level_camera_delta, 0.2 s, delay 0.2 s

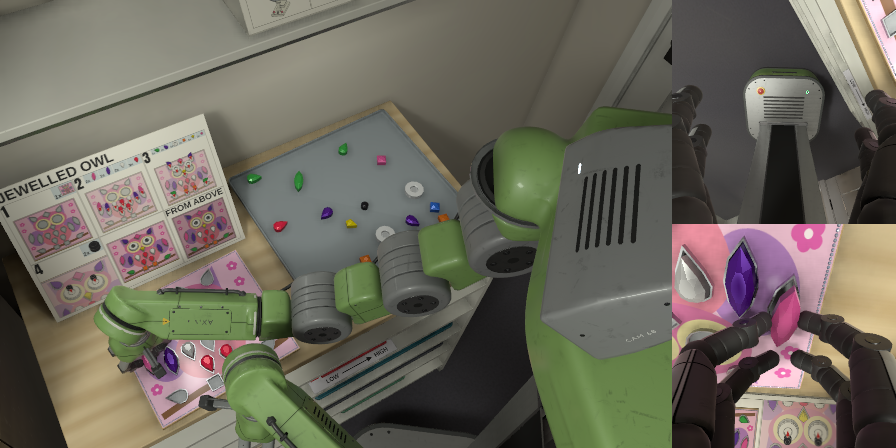R -313 1180 459, -12 98 15, -78 0 -63, 18, tips 18 -16 147, 18 18 147, -18 13 145, -18 -12 145. L -67 1089 286, 0 100 0, 11 0 99, 126, tips 18 74 147, 18 -74 147, -18 -74 147, -18 74 147. Base. Camera 1224, 4 84 54, 100 -5 0

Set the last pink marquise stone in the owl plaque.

R501503503500502500486t500504499i500494498m500500500r500500500 L500500500 B500500500
